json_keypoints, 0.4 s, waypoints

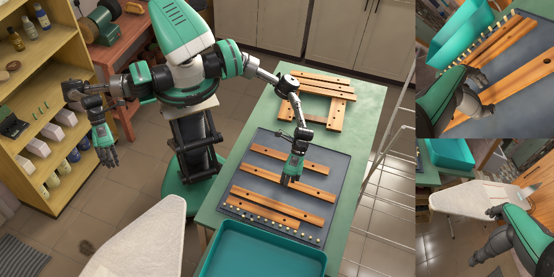R 346 -398 272, 0 0 -100, 100 0 0, 96, tips 15 -12 123, 21 106 124, 4 106 125, -12 107 122, -28 104 102. L 569 273 38, 0 0 -100, -71 71 -1, 46, tips 15 -16 125, 24 -77 125, 6 -77 125, -10 -40 66, -21 -39 60. Base. Camera 1353 -268 1449, -62 16 -77, 32 95 -6
{"right": {"points": [345.9, -398.0, 391.5, 287.8, -397.9, 271.6, 403.8, -398.0, 271.5], "thumb": [15.0, -12.2, 123.0], "index": [21.1, 105.7, 124.2], "middle": [4.0, 106.3, 125.3], "ring": [-12.5, 106.7, 121.6], "little": [-28.1, 104.4, 102.2]}, "left": {"points": [568.6, 273.6, 158.3, 545.8, 296.2, 38.1, 592.2, 249.9, 38.4], "thumb": [14.7, -16.4, 124.5], "index": [23.8, -77.1, 125.1], "middle": [6.0, -76.8, 125.0], "ring": [-9.7, -40.2, 65.8], "little": [-21.1, -38.8, 59.7]}, "base": [0.0, 0.0, 0.000]}

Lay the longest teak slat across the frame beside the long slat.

{"right": {"points": [346.0, -397.9, 391.5, 287.9, -397.9, 271.6, 403.9, -398.0, 271.5], "thumb": [14.9, -12.0, 123.1], "index": [21.1, 105.6, 124.3], "middle": [3.9, 106.3, 125.3], "ring": [-12.6, 106.7, 121.6], "little": [-28.2, 104.3, 102.2]}, "left": {"points": [569.0, 272.6, 137.4, 546.4, 295.1, 17.2, 592.5, 249.1, 17.6], "thumb": [14.9, -16.5, 124.5], "index": [23.8, -76.9, 125.0], "middle": [5.6, -76.7, 125.0], "ring": [-9.8, -40.3, 65.4], "little": [-20.9, -38.7, 59.8]}}
